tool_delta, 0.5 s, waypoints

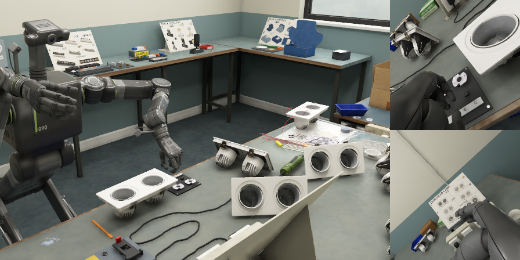R -337 331 1073, 95 21 22, 22 4 -98, 96, tips 15 -12 123, 21 106 124, 4 106 125, -13 107 122, -28 104 102. L -100 766 1455, 0 100 0, -70 0 72, 6, tips 17 -32 106, 18 -62 108, 7 -43 74, -9 -40 66, -22 -39 59. Base. Camera 1572, 0 37 93, 100 -1 0

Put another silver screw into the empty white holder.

R500500500500500500500 L501499535500500500501t500500500i500500500m500500500r500500500l500500500 B500500500
